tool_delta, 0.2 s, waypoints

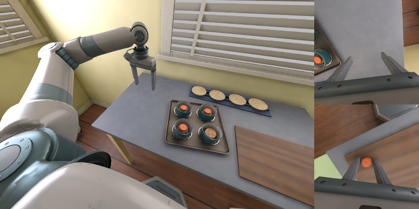R 624 480 2, 0 100 0, -57 0 82, 48. L -72 375 506, 0 100 0, -89 0 45, 103. Base. Camera 503, 0 73 68, 100 0 0

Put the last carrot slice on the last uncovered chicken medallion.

R500500500500500500485 L500500500500500500500 B500500500
